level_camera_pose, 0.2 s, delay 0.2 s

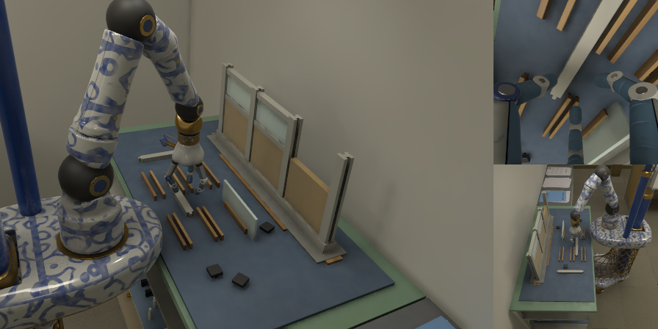R -106 739 1083, 0 100 0, 89 0 46, 53, tips 0 -34 147, 30 17 146, -30 17 146. Base. Camera 818, 5 51 86, 100 -9 0
R474685521500600500589500546053t500500500i500500500m500500500 B500500500

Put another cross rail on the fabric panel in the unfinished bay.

R473686521500600500589500546053t500499500
